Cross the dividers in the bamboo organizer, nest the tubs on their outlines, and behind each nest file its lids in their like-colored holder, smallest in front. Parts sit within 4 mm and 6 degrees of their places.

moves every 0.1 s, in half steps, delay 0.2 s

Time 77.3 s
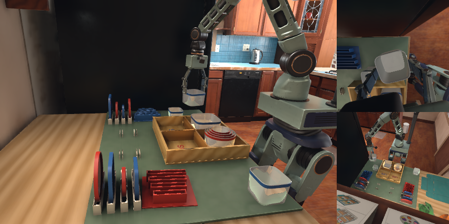C518 R538561529499600501581500559099e593436486

R514496411498440498500
R512500409500438500500
R512500409500440500500
R514498411500440498500
R514498413498440498500
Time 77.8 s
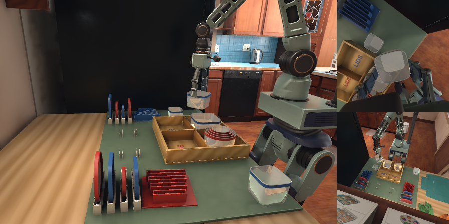C518 R541560506499600502540499592099e604431480

R514500413498442500500
R513500421500448500500
R510500439500460498500
R505500460498474498500
R502500482498488500500
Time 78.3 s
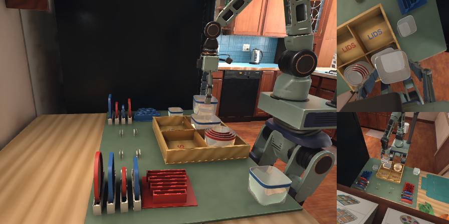C518 R545559482499600502485498599099e610429476

hold
hold
R500500500
R500502500
R502516500498498500500
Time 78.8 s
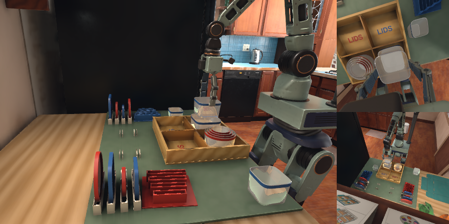C518 R545559480499600501480499598099e610429476

R504534501
R502550500
R500556498
R500552498
R500542500
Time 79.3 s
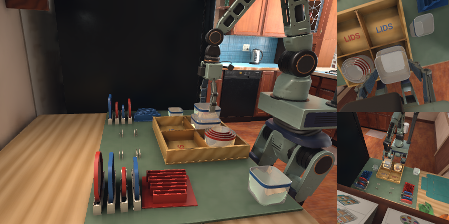C518 R545571480500600500479500598099e602432476

R500530500
R500520500
hold
hold
hold
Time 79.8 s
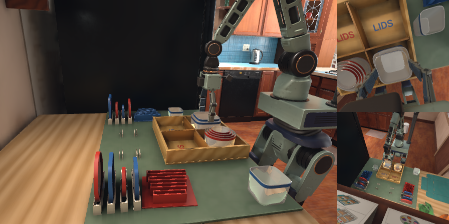C518 R545577480499600500479499598099e595434475

R500500500500500500510
R500500500500500500509
hold
hold
R500494498
